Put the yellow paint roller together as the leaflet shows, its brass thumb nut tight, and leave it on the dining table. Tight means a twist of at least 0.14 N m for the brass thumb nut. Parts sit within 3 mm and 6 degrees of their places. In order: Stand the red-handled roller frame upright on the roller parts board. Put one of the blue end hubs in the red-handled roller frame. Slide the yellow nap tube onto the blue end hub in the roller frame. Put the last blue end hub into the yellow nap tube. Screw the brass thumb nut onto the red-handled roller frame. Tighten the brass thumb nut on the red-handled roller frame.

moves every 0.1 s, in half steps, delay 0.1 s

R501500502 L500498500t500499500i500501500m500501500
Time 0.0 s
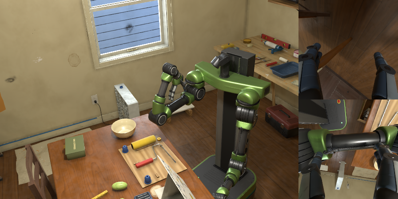C530 R522768715500600500425500434126t500425646i512574647m488574647e484791682 L566920544477588458569545556126t500575645i512426647m488426647e612868631

L502500509499498502500t500491500i500509500m500509500
L505502520497496503500t500488500i500512500m500512500
L508504541496492509500t500489500i500511500m500511500
L510500563490486514500t500489500i500511500m500511500
L512494580489480518500t500497500i500502500m500502500
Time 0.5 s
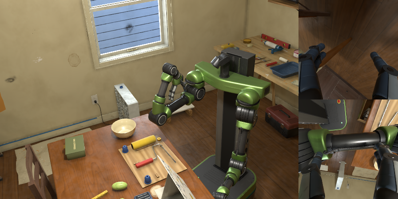C530 R522768715500600500425500434126t500425646i512574647m488574647e484791682 L567920550476586455565549558105t500562646i512440647m488440647e615871638

L512484590486474521500t500485501i500511501m500511501
L511472592486470523500t500496500i500504500m500504500
L512462594485468525500
L513454590487468526500t500494500i500505500m500505500
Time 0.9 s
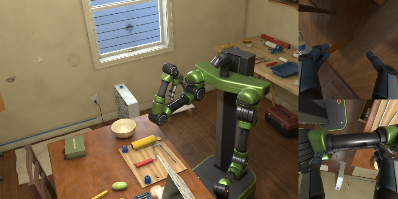C530 R522768715500600500425500434126t500425646i512574647m488574647e484791682 L569916564474578444548561563090t500554646i512446647m488446647e625874654

L516448589489470526500t500481499i500514500m500514500
L517444583491470527500t500495500i500503500m500503500
L519444577493472525500t500507499i500495499m500495499
L516452566494476521500
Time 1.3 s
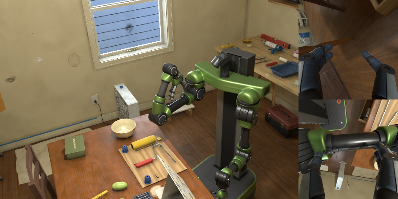C530 R522768715500600500425500434126t500425646i512574647m488574647e484792682 L571908577474572436530570565073t500543646i512454647m488454647e636874668

L512462549496482515500
L508474531497490510500t500504500
hold
L502494507t500501500
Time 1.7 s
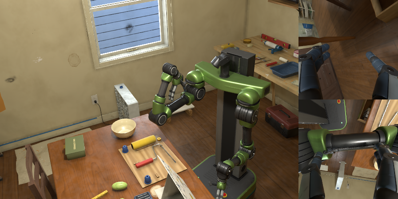C530 R522768715500600500425500434126t500425646i512574647m488574647e484792682 L573902585474568431517573566092t500555646i512446646m488446646e641873673

hold
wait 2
R502496501 L502498501
R502492501e500494500 L502492501e498494499
R502484501e500486500 L502484501e499486498
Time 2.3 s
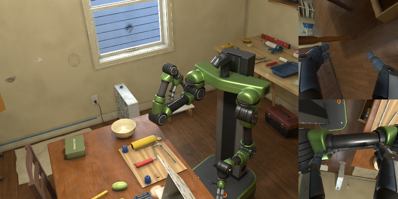C530 R522768715500600500425500434126t500425646i512574647m488574647e484791682 L573902585474568431517573566092t500555646i512446646m488446646e641872673

R501476502e500478500 L500476500e499476498
R501468502e500470500 L500466500e499466498
R501458502e500462500 L499458502e499458498
R502450501e500452500 L501450502e499452498
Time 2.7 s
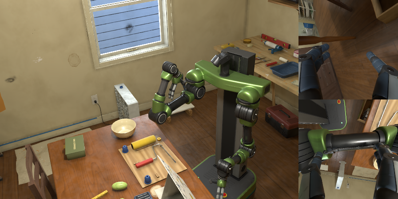C530 R522763715500600500425500434126t500425646i512574647m488574647e484786682 L573897585474568431517573566092t500555646i512446646m488446646e641868673

R502442501e500444500 L502442501e499450498
R502436501e500436500 L502436501e497448497
R501436502e500438500 L500436500e497448497
R501442502e500444500 L500442500e497448497
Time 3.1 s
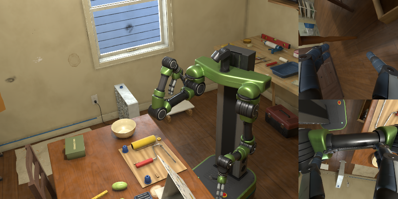C530 R522754715500600500425500434126t500425646i512574647m488574647e484776682 L573888585474568431517573566092t500555646i512446646m488446646e641859673

R501446502e500448500 L500446500e499448498
R502448501e500450500 L502448501e498448499
R502446501e500448500 L501446502e498448499
R502448501e500450500 L501448502e500448500
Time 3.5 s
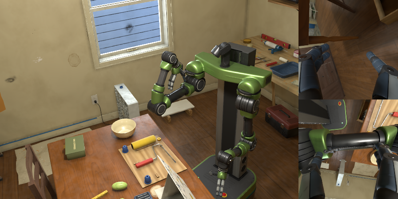C530 R522744715500600500425500434126t500425646i512574647m488574647e484767682 L573878585474568431517573566092t500555646i512446646m488446646e641850673

R501446502e500448500 L501446502e499448498
R501448502e500450500 L502448501e499448498
R501448502e500452500 L500448500e499448498
R502450501e500452500 L500450500e498448499
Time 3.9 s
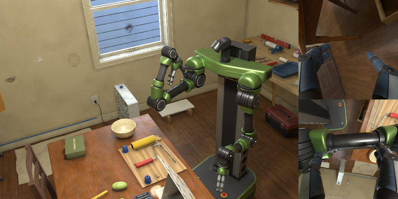C530 R522735715500600500425500434126t500425646i512574647m488574647e484758682 L573869585474568431517573566092t500555646i512446646m488446646e641842673

R504450501e500452500 L500448500e498448499
R504446501e500448500 L502446501e499448498
R503446503e500448500 L502444501e499448498
R501446502e500448500 L502446501e499448498
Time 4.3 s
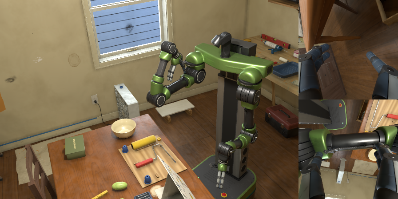C530 R522727715500600500425500434126t500425646i512574647m488574647e484750682 L573861585474568431517573566092t500555646i512446646m488446646e641833673

R501448502e500450500 L501446502e499448498
R501448502e500450500 L501448502e499448498
R502448501e500450500 L501448502e499448498
R502448501e500450500 L502448501e499448498
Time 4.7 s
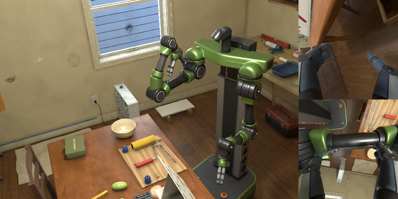C530 R522719715500600500425500434126t500425646i512574647m488574647e484741682 L573853585474568431517573566092t500555646i512446646m488446646e641825673

R502448501e500450500 L500448500e499448498
R501448502e500450500 L500448500e499448498
R501448502e500452500 L500448500e499448498
R501450502e500452500 L501448502e500448500
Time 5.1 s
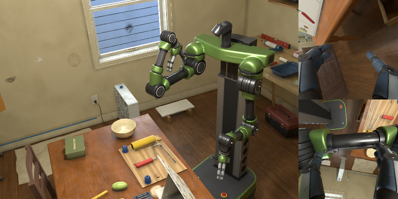C530 R522711715500600500425500434126t500425646i512574647m488574647e484733682 L573844585474568431517573566092t500555646i512446646m488446646e641816673

R501448502e500450500 L501446502e498448499
R503448503e500450500 L501448502e500448500
R504446501e500448500 L502446501e499448498
R502446501e500448500 L502446501e499448498
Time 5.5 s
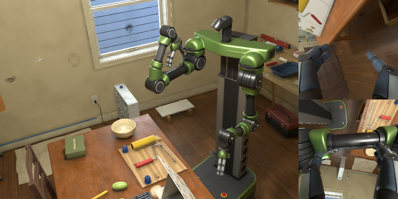C530 R522702715500600500425500434126t500425646i512574647m488574647e484724682 L573836585474568431517573566092t500555646i512446646m488446646e641807673

R502446501e500448500 L502446501e499448498
R501448502e500450500 L502448501e499448498
R501450502e500452500 L502450501e498448499
R501450502e500452500 L502450501e499448498
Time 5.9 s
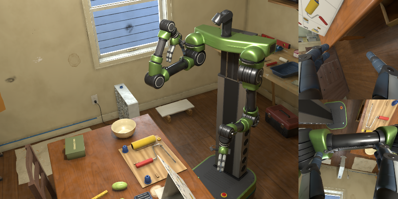C530 R522692715500600500425500434126t500425646i512574647m488574647e484716682 L573826585474568431517573566092t500555646i512446646m488446646e641799673

R501446502e500450500 L501446502e499448498
R504446501e500448500 L501446502e499448498
R504448501e500450500 L501446502e499448498
R504448501e500452500 L502448501e499448498
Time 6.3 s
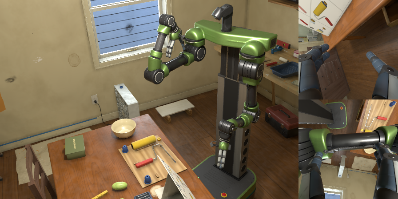C530 R522684715500600500425500434126t500425646i512574647m488574647e484707682 L573818585474568431517573566092t500555646i512446646m488446646e641790673

R501452502e500454500 L500452500e499448498
R501456502e499460502 L500456500e500448500
R501464502e501468502 L501464502e500452500
R501474502 L501472502e500464500
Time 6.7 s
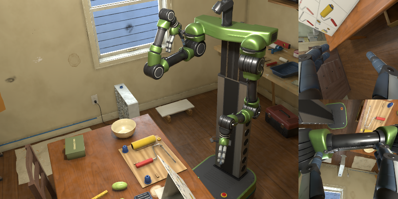C530 R522677715500600500425500434126t500425646i512574647m488574647e484700682 L573811585474568431517573566092t500555646i512446646m488446646e641781673

R501482502 L501482502e500480500
hold
hold
R504498501
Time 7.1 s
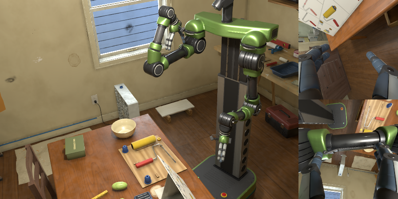C530 R522674715500600500425500434126t500425646i512574647m488574647e484698682 L573808585474568431517573566092t500555646i512446646m488446646e641779673

hold
hold
L502498501
hold
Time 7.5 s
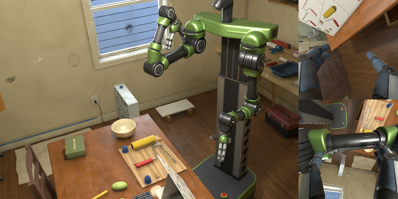C530 R522674715500600500425500434126t500425646i512574647m488574647e484698682 L573808585474568431517573566092t500555646i512446646m488446646e641779673

R501498502 B506496500
B518487500
B530478499
B536473499
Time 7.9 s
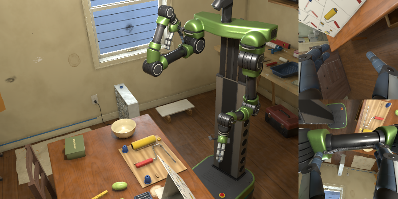C530 R514674714499600500425500434126t500425646i512574647m488574647e475698682 L563808584473568431517573566092t500555646i512446646m488446646e633779672

B536474499
B529479499
B515489499
hold
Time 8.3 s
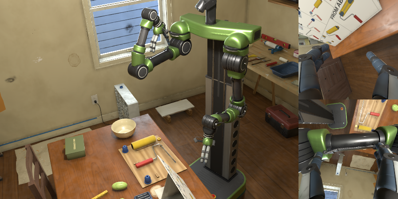C530 R495675713501600500425501434126t500425646i512574647m488574647e460697681 L547809583474568431518573566092t500555646i512446646m488446646e618779671

hold
hold
hold
hold
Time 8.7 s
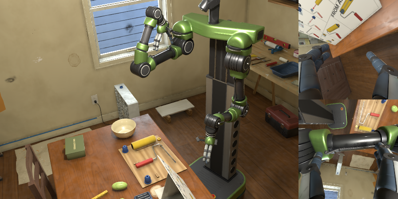C530 R502674713499600500425499434126t500425645i512574647m488574647e461697681 L552808583473568431517573566092t500555646i512446646m488446646e619779671

hold
hold
hold
hold
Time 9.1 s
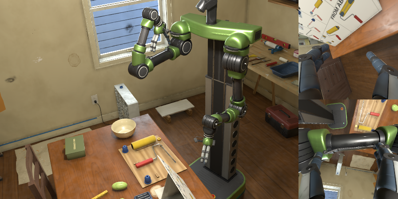C530 R499674713500600500425500434126t500425645i512574647m488574647e461697681 L549808583474568431517573566092t500555646i512446646m488446646e618779671

hold
hold
hold
R498502501504496499500t500502500i500499500m500499500 L486504507504498501500t500499500i500502500m500502500
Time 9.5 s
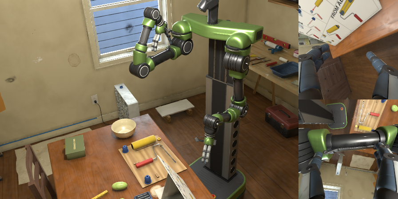C530 R499674713500600500425500434126t500425645i512574647m488574647e461698681 L550808583474568431517573566092t500555646i512446646m488446646e618779671

R499502502511490497500t500510500i500490500m500490500 L471508515508494502500t500490500i500511500m500511500
R501502502520482495500t500512500i500488500m500488500 L447516528514488504500t500488500i500513500m500513500
R500504500529474493500t500511500i500489500m500489500 L428524539520484503500t500488500i500513500m500513500
R495506497535468491500t500511499i500490499m500490499 L409528549526480503500t500488500i500512500m500512500
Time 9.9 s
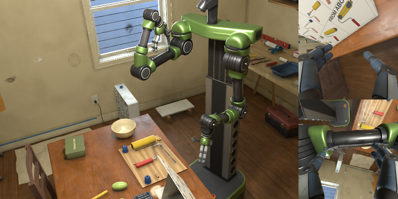C530 R499675714503599512433511427107t500438646i512561647m488561647e465702676 L541811587477573435511568573068t500543646i512459646m488459646e616780666

R489508493539464492500t500511500i500489500m500489500 L397532554528478503500t500499500i500501500m500501500
R486510492541462494500t500511500i500489500m500489500 L390532558530478504500t500491499i500507500m500507500
R484514490540460498500t500504500i500497500m500497500 L387530560531476502500t500497500i500503500m500503500
R483518487537458501500t500515500i500489500m500489500 L387530562532476502500t500495500i500505500m500505500
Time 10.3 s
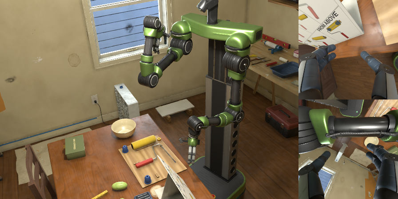C530 R496677712501594535450531419086t500448646i512551647m488551647e478713669 L522817597485583446500555584055t500536645i512465646m488465646e605781657

R482524481534456505500t500502500i500499500m500499500 L387528562532476502500t500492499i500507499m500507499
R479528476531454506500t500515499i500488500m500488500 L387528562532476502500t500480495i500515497m500515497
R476532471529452508500t500496500i500501500m500501500 L385528561535474501500t500495499i500504500m500504500
R474534466529450509500 L385526561535474501500t500505501i500496501m500496501
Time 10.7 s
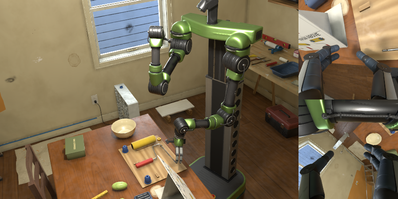C530 R493681709489587549469543416068t500458646i512544647m488544647e493726665 L506822606491590458488541590031t500523643i512475645m488475645e590779650

R473536462526450511500 L385526561535474499500
R472538458526450511500 L387526562533474498500i500495501m500495501
R471542451524450510500 L387526562533474498500
R468546446524448510500 L387526562533474500500
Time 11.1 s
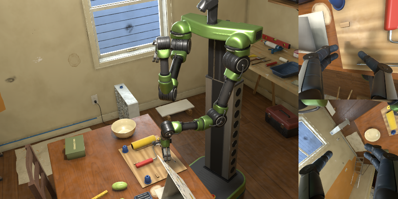C530 R486688701466576556493557418079t500451646i512547647m488547647e507739666 L484827617498597477473522594049t500534645i512467647m488467647e573774645

R467550442522448512500 L389524560533474500500
R468554440518450509500 L394522559531476502500
R470556439516452508500 L403518556529476501500
R476548448513460505500 L422514546524480502500
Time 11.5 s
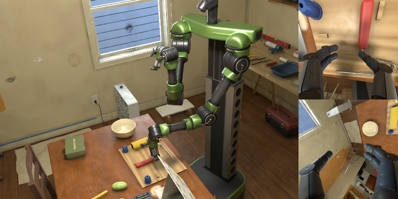C530 R480697690447567552512566426080t500451646i512547647m488547647e517751673 L467831627501600494460506591049t500534645i512467647m488467647e557766641

R483536463509470504500 L444510533518484503500
R491520479 L468506519510490503500
R498510491
R501502498500496500500
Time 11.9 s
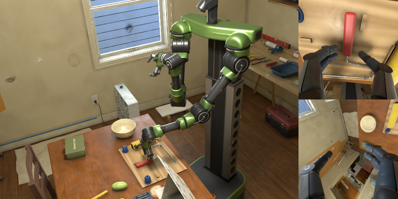C530 R478700686441565548518568429080t500451646i512547647m488547647e521756678 L461833631501600500455500589049t500534645i512467647m488467647e551761640

R502500501
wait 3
R503498503
R505498503
hold
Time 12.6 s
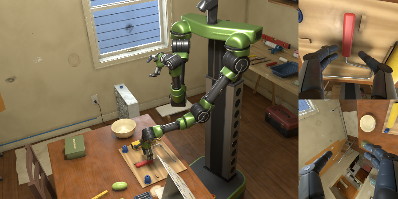C530 R478700686441565548519568429080t500451646i512547647m488547647e521756678 L461833631500600500455500589049t500534645i512467647m488467647e551761640

R503498503
hold
hold
R501498502 L506502502
L508510502
